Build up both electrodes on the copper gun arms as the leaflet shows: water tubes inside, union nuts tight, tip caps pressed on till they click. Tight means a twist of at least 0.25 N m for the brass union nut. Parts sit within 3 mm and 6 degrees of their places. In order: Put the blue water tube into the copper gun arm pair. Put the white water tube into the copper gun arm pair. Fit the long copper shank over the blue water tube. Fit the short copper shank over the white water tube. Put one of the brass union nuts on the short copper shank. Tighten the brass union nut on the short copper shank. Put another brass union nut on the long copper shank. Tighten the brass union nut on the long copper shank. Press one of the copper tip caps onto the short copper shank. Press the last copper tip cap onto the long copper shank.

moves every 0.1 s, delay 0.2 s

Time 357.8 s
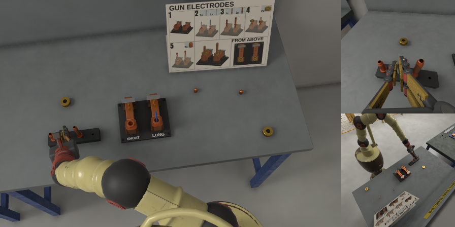C568 R402837367472564571593500537004e482710292

R502488499
R502477500
R501468505500500500500
R502467512
R504466524
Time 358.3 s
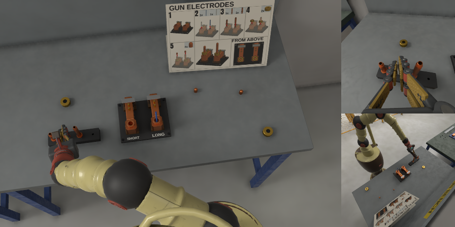C568 R402833367472564571593500537004e484707291

R508466534
R519466536
R530467530
R542470520
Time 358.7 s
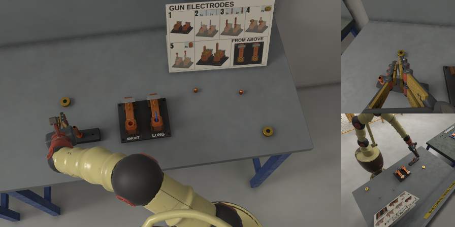C568 R403821374472564571593500537004e489701293

R549475511
R553482503
R554487498
R554491493
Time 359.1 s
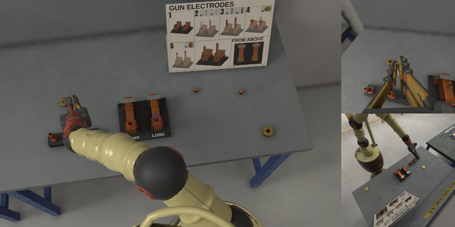C568 R419808386471564571593501537004e503693293

R554495490500501499500
R554499487
R554503486
R551509484
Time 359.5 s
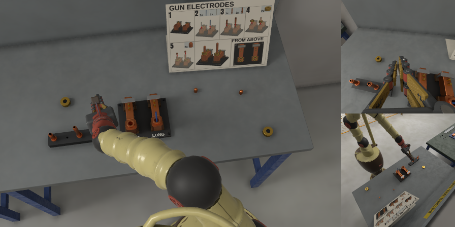C568 R441804384471564572593500537004e519687287

R546516485
R531520490
R515521495
R504514498
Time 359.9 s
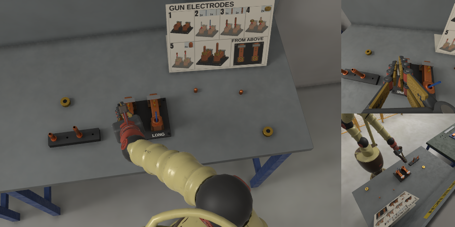C568 R462808378472564572593500537004e533688278

R501505499
hold
hold
hold
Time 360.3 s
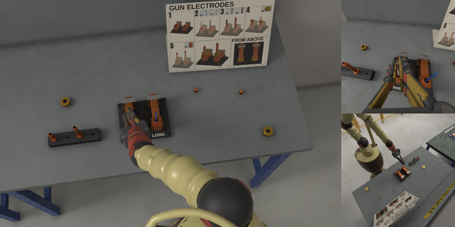C568 R465814377472564572593499536004e533692278

hold
R501499500
R502500500500500501500
R503501500
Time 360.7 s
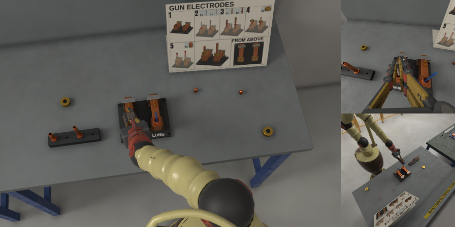C568 R465814377472564572593500536004e533692278

R503502499500500501500
R502504499
R501504499
R501505500
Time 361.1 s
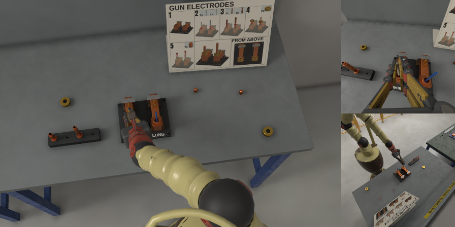C568 R465815377472564572593501536004e533693278

R502504500
R502504500
R502504499
R502505499
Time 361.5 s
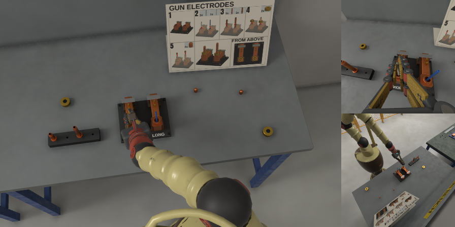C568 R465818377472564572593501536004e532694279

R501504499
R501504499
R502505499
R502504499
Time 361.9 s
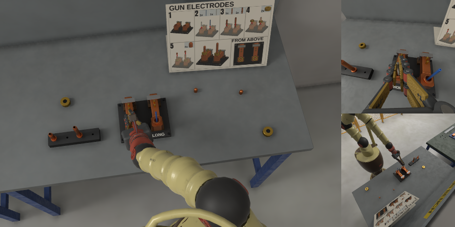C568 R465820377472564572593501536004e532696280

R501504500
R501504500
R501505499
R502504499
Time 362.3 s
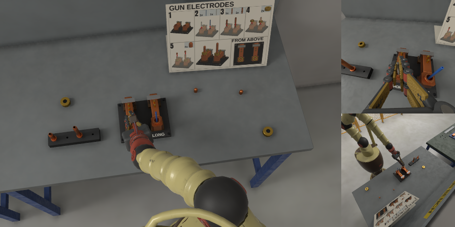C568 R465822377472564572593501536004e531697280

R502504499
R502504500
R502505500
R502505500
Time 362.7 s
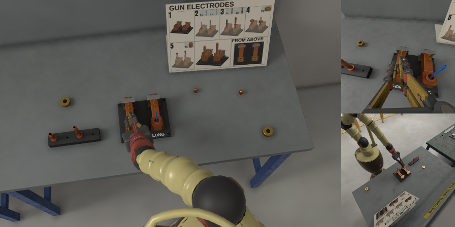C568 R465825377471564572593501536004e530699281

R502505499
R502504499
R502504499
R502503499
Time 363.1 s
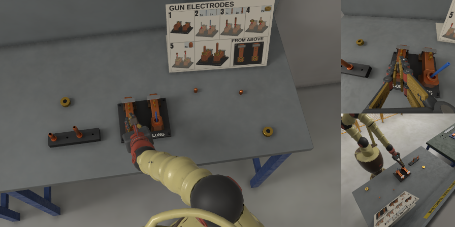C568 R465827377471564572593501536004e530701282

hold
hold
R501498500500500500500
hold
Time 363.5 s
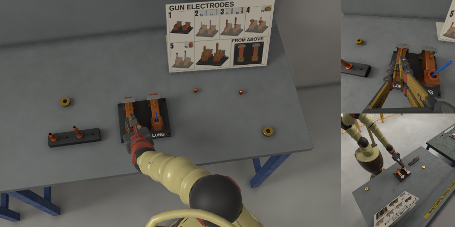C568 R465829377471563572593501536004e529702282

hold
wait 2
R502499499500500500520
hold
hold
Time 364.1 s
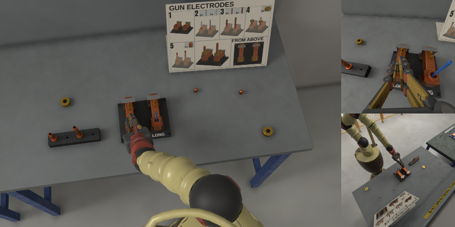C568 R465829377471564572593501536004e529702282

hold
hold
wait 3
R501497500
hold
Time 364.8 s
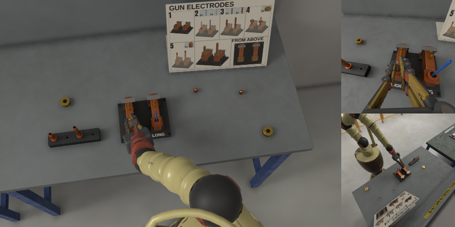C568 R465829377472564572593501536014e529702282

hold
hold
hold
hold
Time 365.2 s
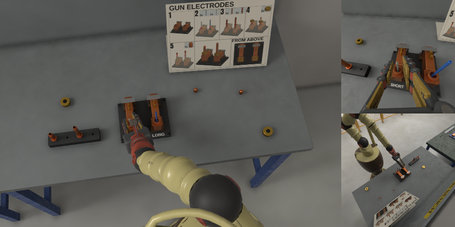C568 R465829377472564572593501536026e529701282

hold
R503491496500500500512
R504482493
R504472489
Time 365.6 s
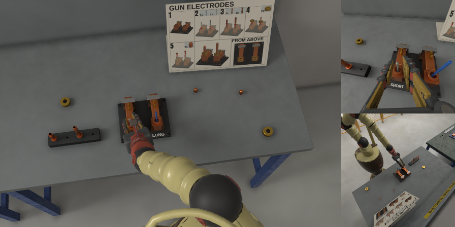C568 R465829377472564572593501536026e529701282

R500468488
R485469487500499500500
R469474486
R456482487499499499500
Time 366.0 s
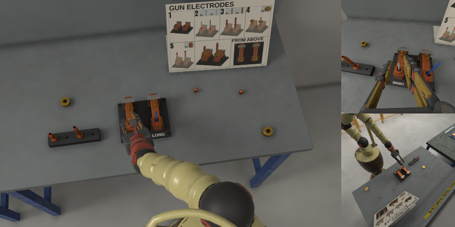C568 R466817372471564572593501536035e534695277

R451488488499498499500
R449493490
R450497491500498501500
R451502492500498501500
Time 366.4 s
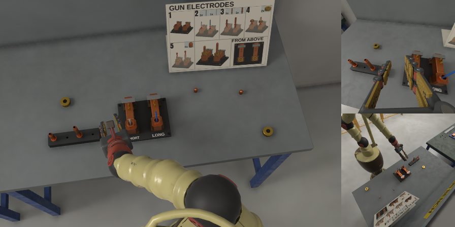C568 R447811367471565571592500538038e526689279

R452507494500498500500
R456516497500498500500
R462523500
R476524502500498501500
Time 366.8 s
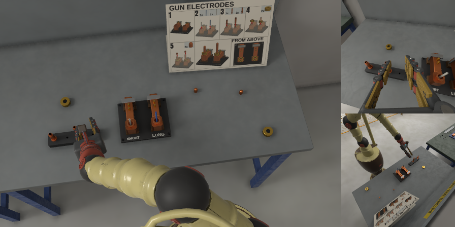C568 R429813364470565570592500539038e512691283

R489519504
R499510502
R502502501
hold
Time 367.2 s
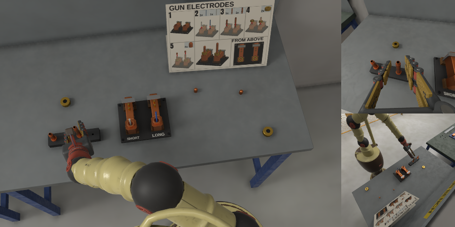C568 R416824365469565569591499541038e500698287

hold
hold
hold
R500506502
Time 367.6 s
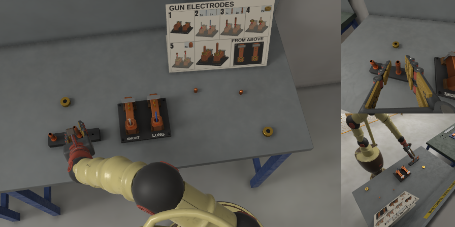C568 R416824365468565569591500541038e499699288

R499513505
R498518508
R498517508
R499515506
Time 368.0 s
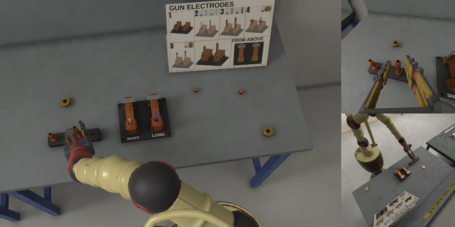C568 R415828367469565569591500541038e497701289

R500509504
R501504501
R501500500
hold
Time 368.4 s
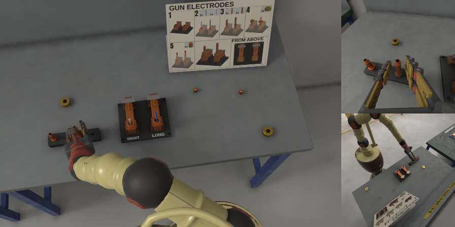C568 R414834370469565569591500541038e494706292

hold
R502498500500500500470
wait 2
R501498499
hold
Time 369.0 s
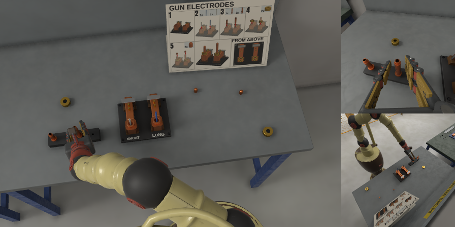C568 R414834370469565569591500541038e494707292

hold
hold
hold
hold
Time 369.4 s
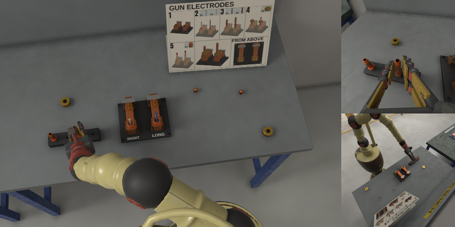C568 R414834370469565569591500541022e494707292

hold
hold
hold
hold
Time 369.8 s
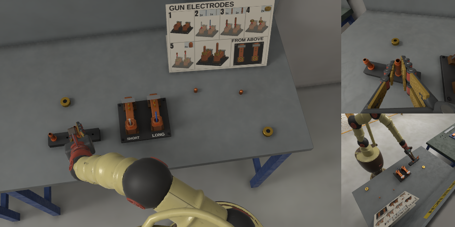C568 R414834370469565569591500541015e493707292

hold
R501487500
R502476500
R504465500
R510463500
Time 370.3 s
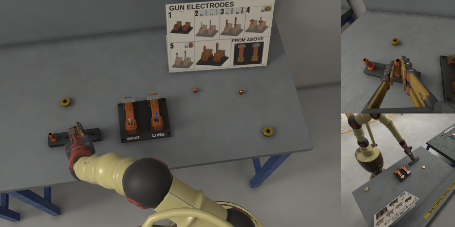C568 R414833370469565569591500542014e494706292

R523460503500502500500
R536462507
R545464509500503500500
R548467509500503500500
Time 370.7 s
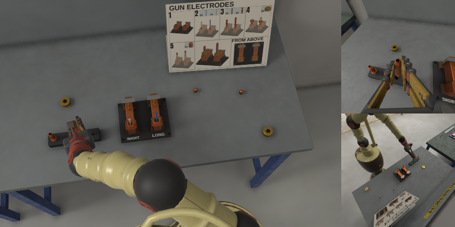C568 R417821370468565569591500542014e503696288

R550470509500503500500
R550472509500503500500
R551473509500503500500
R551474509500503500500
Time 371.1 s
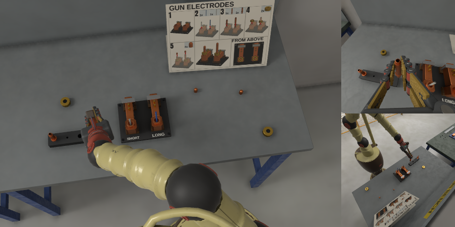C568 R437805374470565570592501538014e519687283

R552475510500503499500
R553477510500503499500
R554478510500503500500
R554480510500503500500
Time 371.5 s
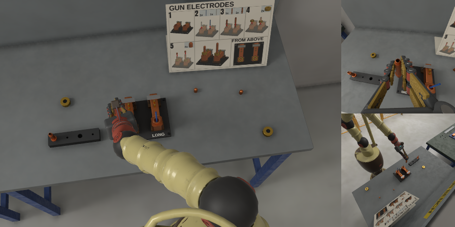C568 R458795378472565571594501535014e535681276

R555485510500503500500
R552493509500503499500
R537505506
R519514503
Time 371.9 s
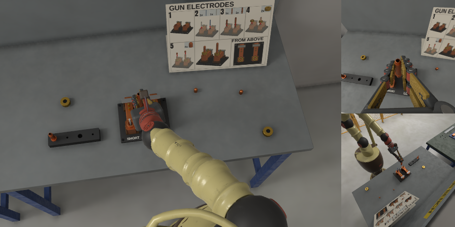C568 R479787383474565572594502533014e545679266

R506513501
R502504500501501500500
hold
hold
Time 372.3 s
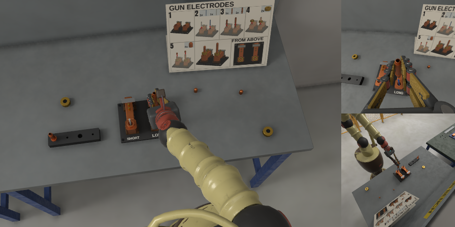C568 R489792385476565572595501531014e547682264

hold
hold
R501499498
R502500496
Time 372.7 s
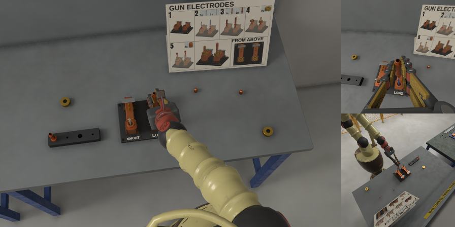C568 R489792385476565573595500531014e547683263

R502500494500500499500
R502500494
R502501494499500499500
R502502494
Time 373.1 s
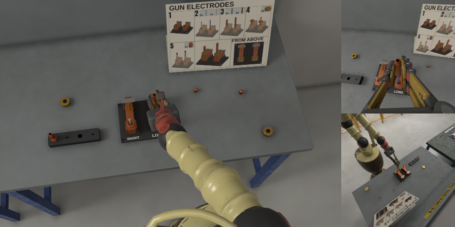C568 R489792383477565573595500531014e547683263

R502502496500500499500
R502503498
R501504499
R501504499
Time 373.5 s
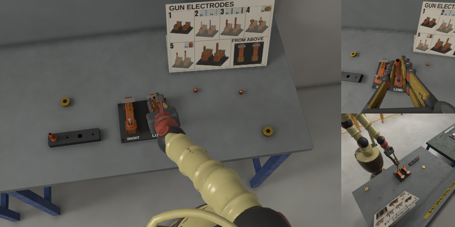C568 R489793382478566572595499531014e547682263

R501504499
R502504499
R502504499
R501504500
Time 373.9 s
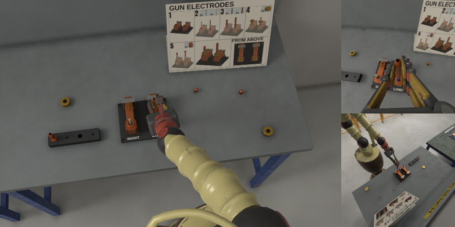C568 R489796381478566572595498531014e547684263

R501504500
R501504500
R502504499
R502504499
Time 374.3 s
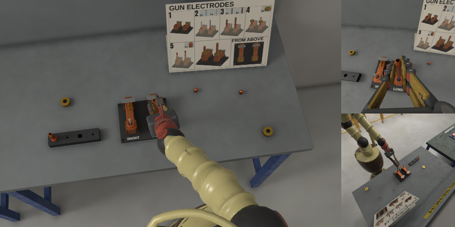C568 R489799382478566572595498531014e547686264

R502504499
R502504499
R501504500
R501504500
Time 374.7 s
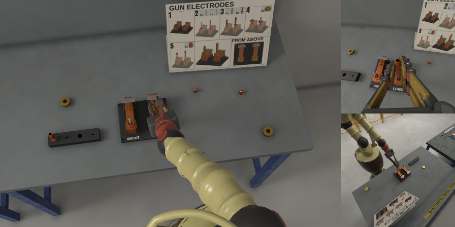C568 R489801382478566572595498531014e546688264

R501504499
R502504498
R502504499
R502504499
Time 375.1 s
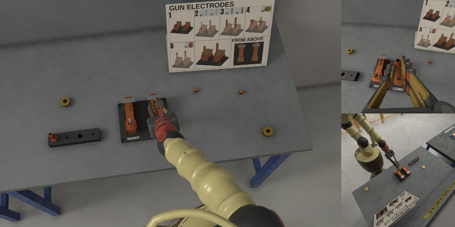C568 R489804382478566572595498531014e546690265

R502504500
R501504499
R501504499
R502504499
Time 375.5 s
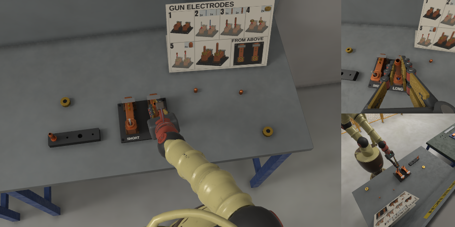C568 R489806382478566572595498531014e546692265

R502504500
R502504499
R501504499
R501504499
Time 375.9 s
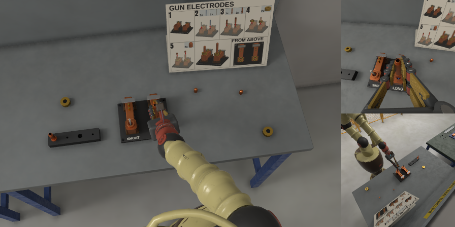C568 R489809382478566572595498531014e546694265

R501504500
R502504500
R502504499
R502504499
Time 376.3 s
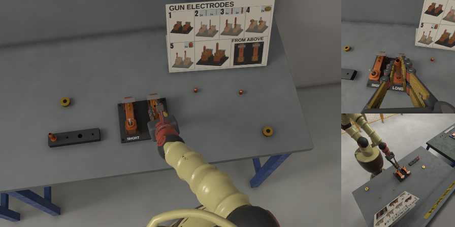C568 R489811382478566572595498531014e545696266

R501504499
R501504499
R502504499
R502504499
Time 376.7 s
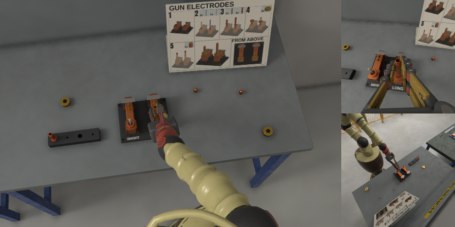C568 R489814382478566572595498531014e545698266

R502504499
R502504499
R502504499
R501504499
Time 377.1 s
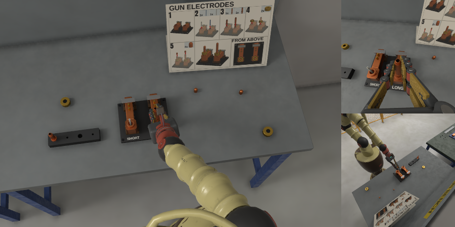C568 R489816382478566572595498531014e545701266

R501504499
R502504499
R502504499
R502504499
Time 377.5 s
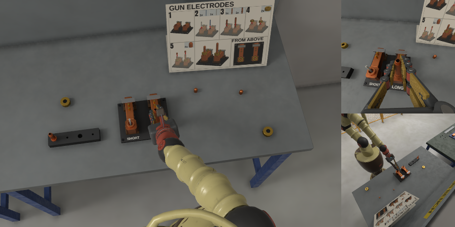C568 R489818382478566572595498531014e545703266

R502504500
hold
hold
R501498500
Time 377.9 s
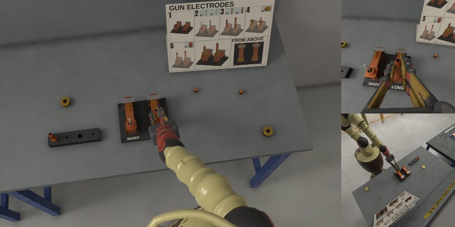C568 R489820382478565572595499531014e545705266

hold
hold
hold
R502498499500500500500
